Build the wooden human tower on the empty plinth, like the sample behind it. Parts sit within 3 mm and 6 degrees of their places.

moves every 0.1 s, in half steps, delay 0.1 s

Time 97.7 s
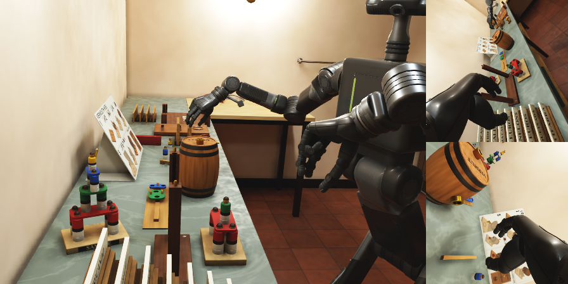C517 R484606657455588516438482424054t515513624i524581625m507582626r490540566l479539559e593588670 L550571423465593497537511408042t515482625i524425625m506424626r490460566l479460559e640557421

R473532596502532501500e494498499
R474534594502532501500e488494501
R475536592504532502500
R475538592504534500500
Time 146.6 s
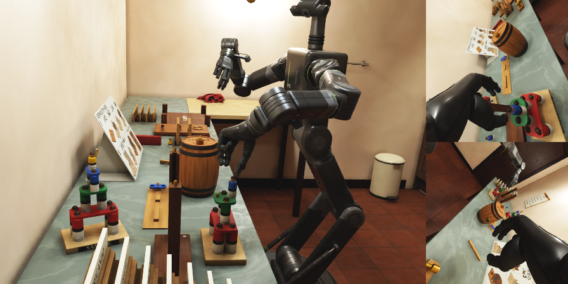C517 R510571698467593485513489401039t515520624i524573626m506574626r490540566l479539560e543580779 L514594503473596491552506415049t515485624i524421626m506421626r490460566l479461559e593553535

L420468581503466488500e479492501
L423476585501464494500
L428482587499464497500
L432484589497464501500
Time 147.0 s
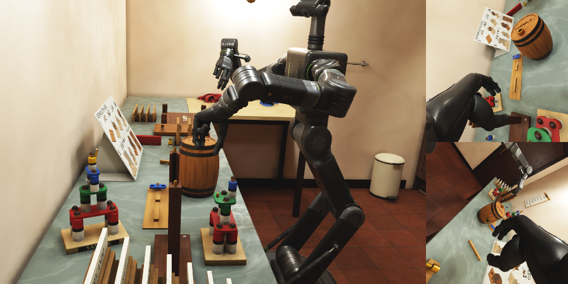C517 R510571698468593485513489401039t515520624i524573626m506574626r490540566l479539560e543581779 L497588520485598487571501430049t515485624i524421626m506421626r490460566l479461559e590551536

L435486593496462503500
L435490597496462503500
L437492596496462505500
L437494596498462504500
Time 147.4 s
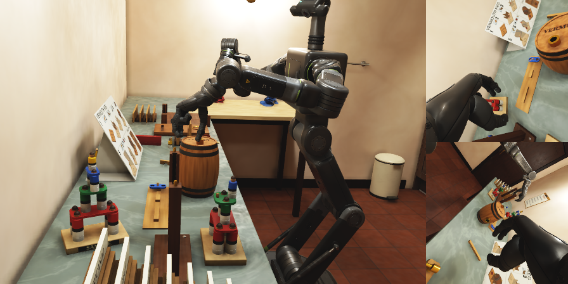C517 R510571698468593485513489401039t515520624i524573626m506574626r490540566l479539560e543580779 L483585539489597480588500452049t515485624i524421626m506421626r490460566l479461559e584553538

L438494594501462503500
L442496592501464503500e426504533
L445494585503466504500e429500536
L455494569505472503500
